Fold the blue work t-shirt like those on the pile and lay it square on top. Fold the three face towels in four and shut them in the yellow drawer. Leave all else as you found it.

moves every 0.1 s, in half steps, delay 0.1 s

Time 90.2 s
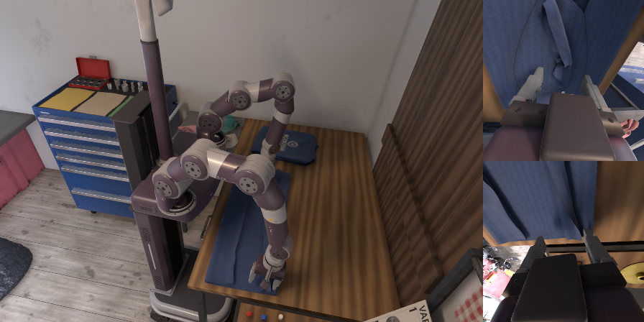C540 R526758391481598503596519482080e512637401 L530755517482598501403482518081e542629516

R493506508503500518500 L516508501511502519500
R496514508503500518500 L511518492507500517500
R496516505503500515500 L504522485503500515500
R491510504501500509500 L493514490501500509500
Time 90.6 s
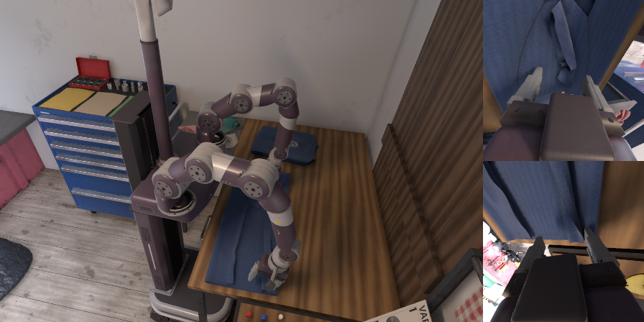C540 R526759393469595506593532482080e516642402 L532758515469595506407468518081e544633513

R484504505 L480504500
R479500505 L468498506
R475498506 L459498508
R472498506 L455500510
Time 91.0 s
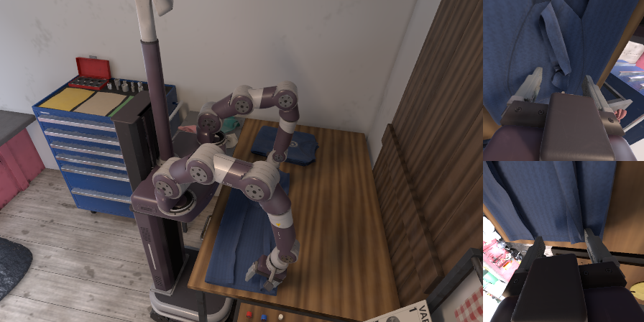C540 R522761393466594506592534482080e516643402 L527759515466594506408466518081e545636512

R468500506 L452500513
R469498505 L452498513
R468498506 L454498511
R468498506 L454498509
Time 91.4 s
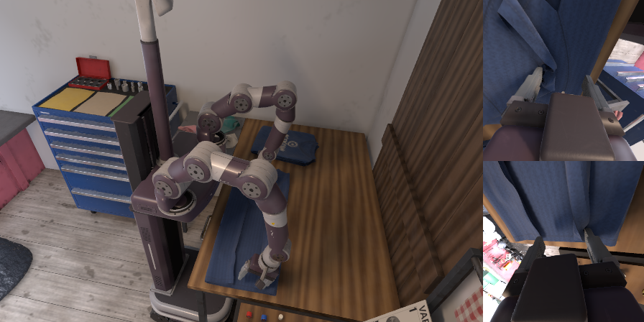C540 R516761395467594506592534482080e515641401 L517759518467594506408466518081e545636513

R469498505 L454498509
R468498506 L454498511
R468498506 L452498513
R469498508 L454498511
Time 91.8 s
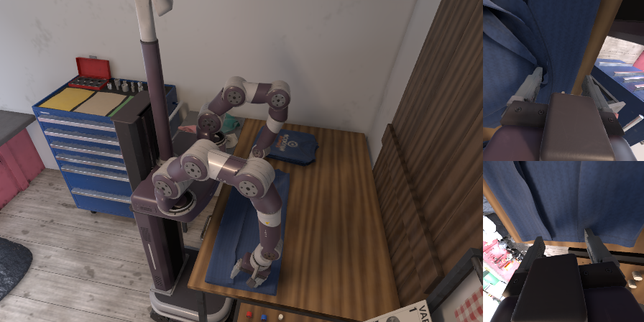C540 R509761396467594506592534482080e513640401 L508759519467594506408466518081e539637514

R470498507 L457498509
R475498506 L469498508
R479498505 L479498505
R484488502 L486490505
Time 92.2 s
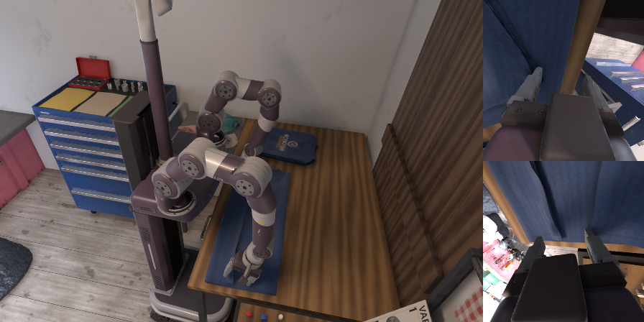C540 R503761397467594506592534482080e511639400 L500759521467594506407466518081e531637516

R485478503 L491480504
R488466504 L492470506
R490458503 L495464506
R491458501 L496468505
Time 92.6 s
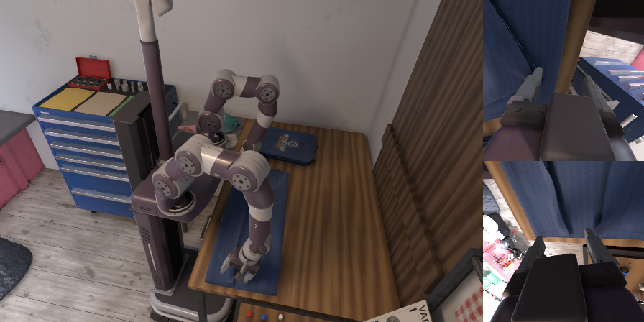C540 R501755398467594506592534482080e508634401 L499754522467594507408466518081e528633517

R496466501
R498480501 L498496501
hold
hold
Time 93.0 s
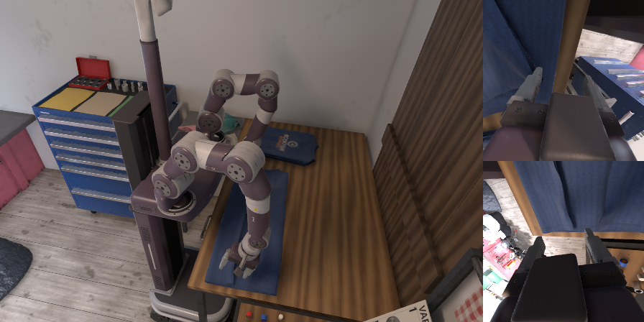C540 R500749398467594506592534482080e505628402 L498751522467594507408466518081e528629518

hold
R497498500
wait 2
L500500500
hold
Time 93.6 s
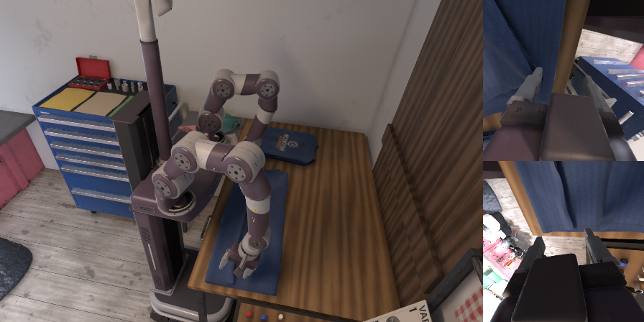C540 R500749398466594506592534482080e505628402 L498751522467594507408466518081e528629518

hold
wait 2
L500502500
L503506498499500498500
L511510495499500496500
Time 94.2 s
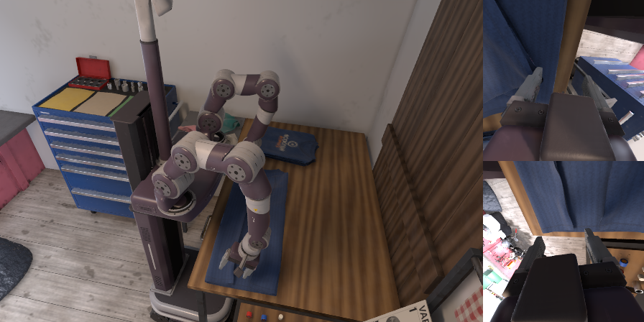C540 R500749398466594506592534482080e505628402 L499752522467594506408466518081e529629517

L519512491498500494500
L525512487497500492500
L527510483499500491500
L527502476498500487500
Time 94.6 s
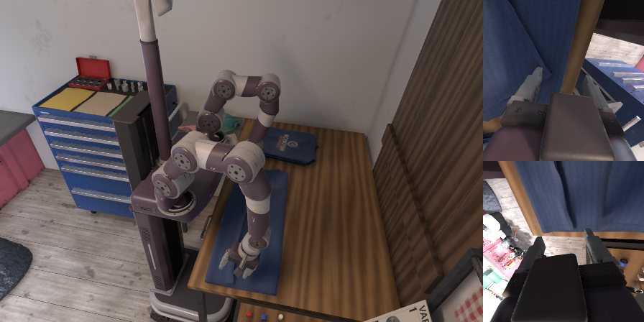C540 R500749398466594506592534482080e505628402 L504755519471596505406471518081e529631516

L522494469495500484500
L519488469496500481500
L520484470496500481500
L522480479497500485500
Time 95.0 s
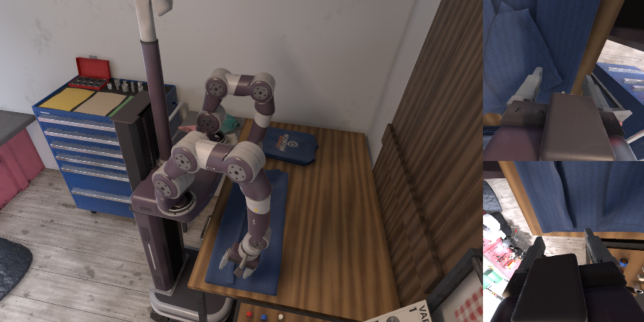C540 R500749398466594506592534482080e505628402 L509753513484599504403483519081e523628511

L525478487496500488500
L526474491496500488500
L524472492496500488500
L518472494497500490500
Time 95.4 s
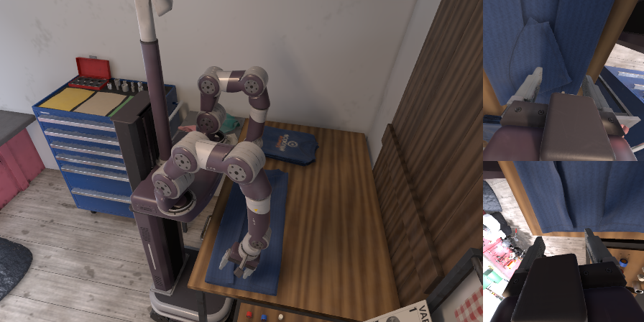C540 R500749398466594506592534482080e505628402 L515748510494600501402494519081e515622510

L514476495499500491500
L510484497498500494500
L506490498
hold
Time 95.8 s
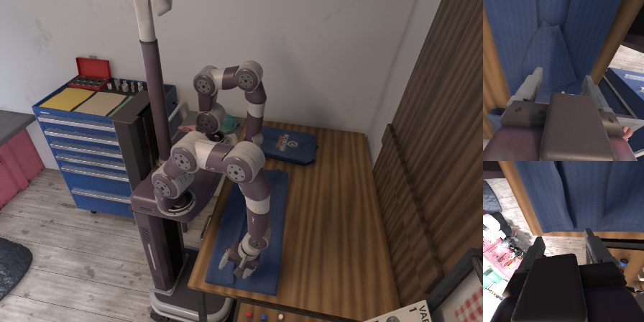C540 R500749398466594506592534482080e505628402 L518743509500600500402500519081e510617511

L498498501
hold
L498498501
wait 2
B496506501
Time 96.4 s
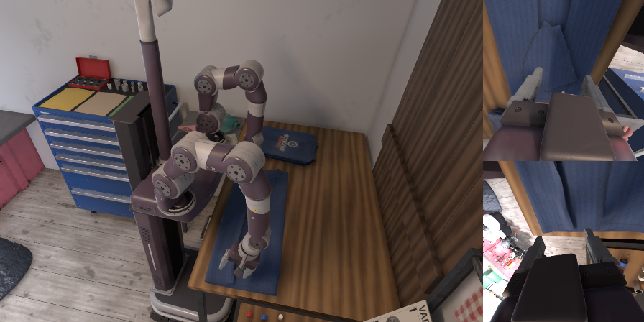C540 R500749398466594506592534482080e505628402 L519743509500600500402500519081e511617511

B489516503
B482526505
B476536506
B471543507
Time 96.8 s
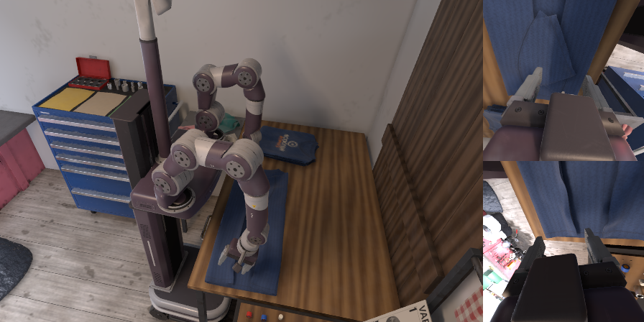C540 R498750404466594506592534483080e503627410 L516743515499600500402499518081e508617519

B468548508
B466550509
B466550509
B468547508
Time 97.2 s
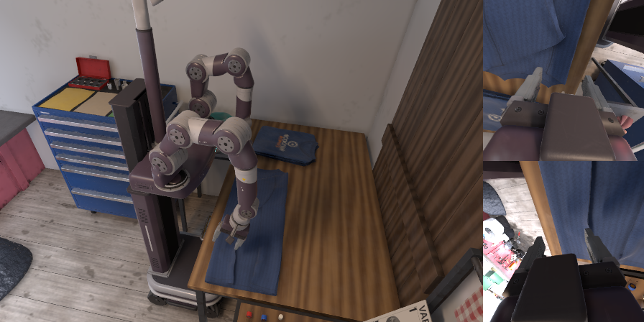C540 R491749430466594505593534485080e496628434 L506743541500600500401500516081e498617543

B472541507
B477533506
B484524504
B491514502
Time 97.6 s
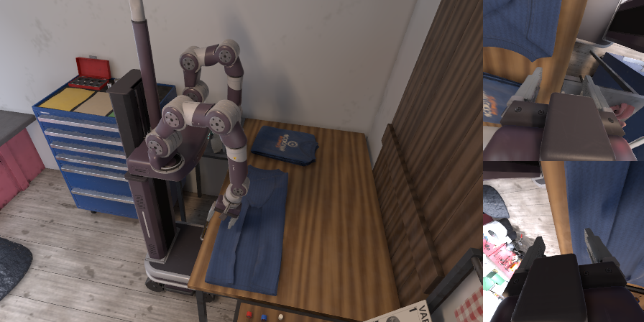C540 R484749453466594504593534487080e490628456 L497743564500600499401500514081e489617565

hold
hold
hold
hold
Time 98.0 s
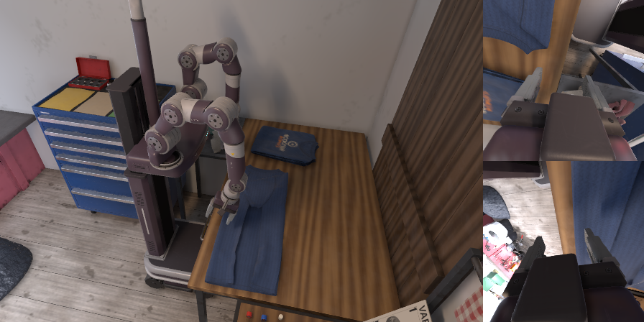C540 R483749456466594504593534488080e488628460 L495743568500600500401500513081e487617569

hold
R504494505499502498500 L498498501500498500500
R514492502499506498500 L500498497500494500500
R527488503498512497500 L502500493500488500500
